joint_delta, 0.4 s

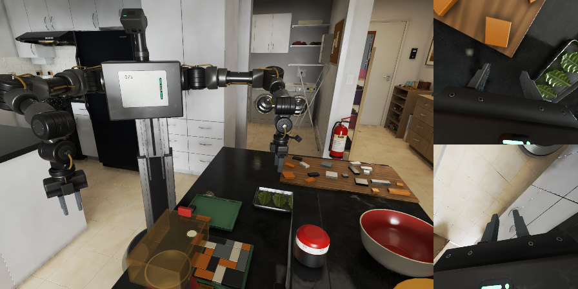R joints 93 23 -111 79 -71 6 120, 589 -225 1012, 0 0 -100, -45 90 0, 30. L joints 100 78 -122 95 -67 0 3, 388 593 991, 0 -1 -100, 97 -24 0, 64. Torso joints 881. Base. Camera 1329 118 1496, -92 18 -36, 19 98 0

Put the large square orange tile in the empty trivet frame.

L468519497386529535398500 B500500500
